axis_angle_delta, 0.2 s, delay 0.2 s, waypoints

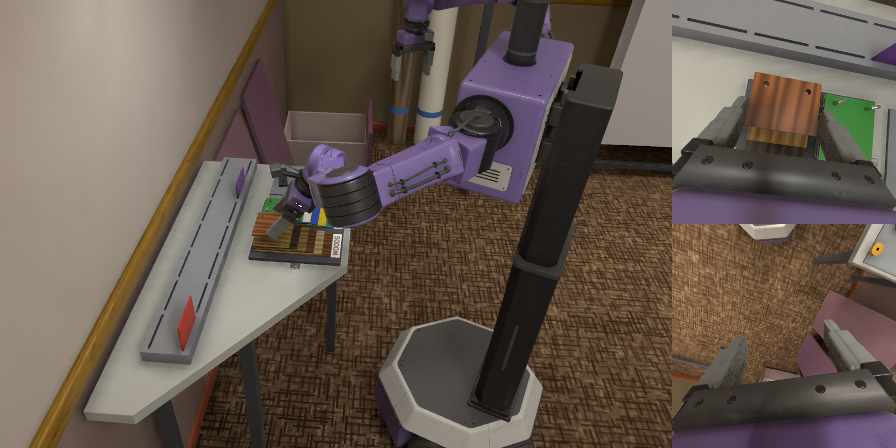R 383 -291 257, 0 0 -100, 62 79 0, 94. L 485 298 80, 54 22 -81, 38 -92 0, 88. Base. Camera -114 1199 935, 34 -70 -63, -89 -45 2

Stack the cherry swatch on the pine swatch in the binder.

right position: 0.0 0.0 0.0; rotation: -0.20 0.33 0.92 0.6
left position: 0.0 0.0 -1.5; rotation: 0.11 -0.95 -0.28 0.2; gripper: 8.0
base: 0.0 0.0 0.1
